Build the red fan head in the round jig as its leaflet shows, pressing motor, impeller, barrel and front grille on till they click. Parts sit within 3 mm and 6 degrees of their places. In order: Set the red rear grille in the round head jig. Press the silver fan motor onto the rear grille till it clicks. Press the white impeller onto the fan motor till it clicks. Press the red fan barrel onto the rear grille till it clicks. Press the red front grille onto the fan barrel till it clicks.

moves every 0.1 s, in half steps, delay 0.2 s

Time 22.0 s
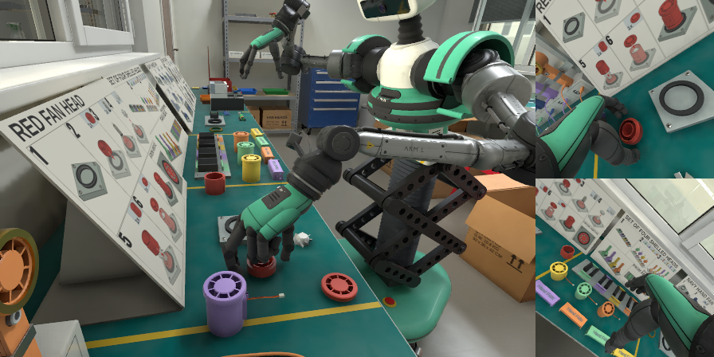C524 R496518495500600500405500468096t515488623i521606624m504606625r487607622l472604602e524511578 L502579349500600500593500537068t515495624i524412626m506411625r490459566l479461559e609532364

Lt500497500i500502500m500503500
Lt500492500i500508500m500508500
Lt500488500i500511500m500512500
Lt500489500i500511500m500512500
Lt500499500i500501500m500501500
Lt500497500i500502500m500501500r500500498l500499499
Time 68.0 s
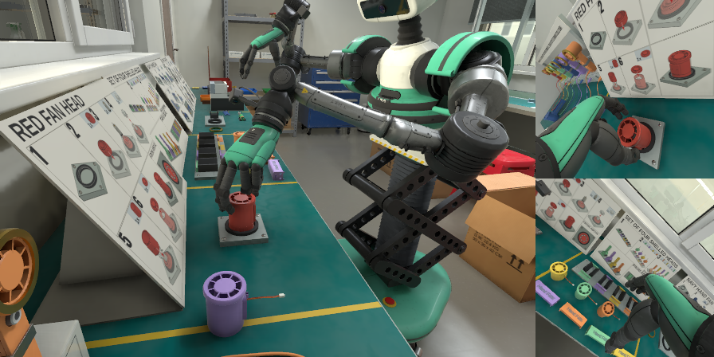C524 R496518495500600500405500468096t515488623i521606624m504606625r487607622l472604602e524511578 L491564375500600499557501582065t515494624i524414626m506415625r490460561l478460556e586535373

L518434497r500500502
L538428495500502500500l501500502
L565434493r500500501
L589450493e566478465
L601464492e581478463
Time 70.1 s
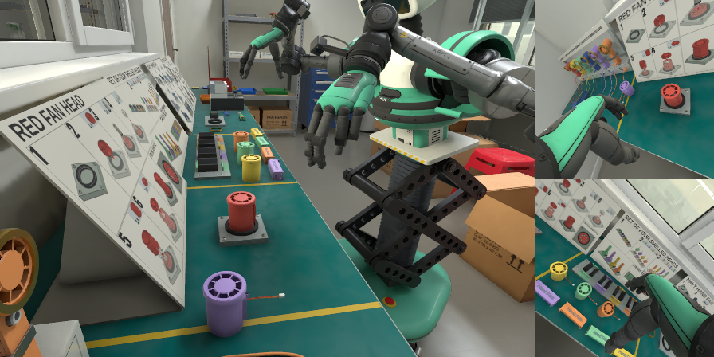C524 R496518495500600500405500468096t515488623i521606624m504606625r487607622l472604602e524510578 L528539371500600499560501580064t515493624i524414626m506414625r490460566l478461560e617522361

done
